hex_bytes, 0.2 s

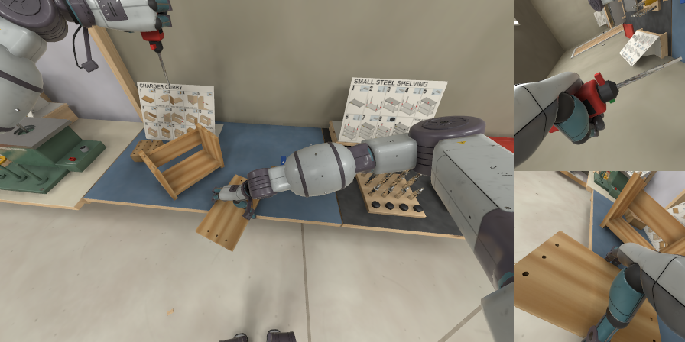R -97 651 341, 0 100 1, -90 0 43, 119, tips 20 -33 141, 30 146 142, 6 146 143. L -236 80 601, 26 10 96, -96 11 25, 0, tips 13 -56 140, 27 -38 131, 8 -44 97. Base. Head -5 50. Camera 1430, 0 77 64, 100 0 0

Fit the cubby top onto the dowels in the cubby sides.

8417E87FE800800800000800800800800800800800800800800800800800800800FFF800800800800800800800800800800800800800800
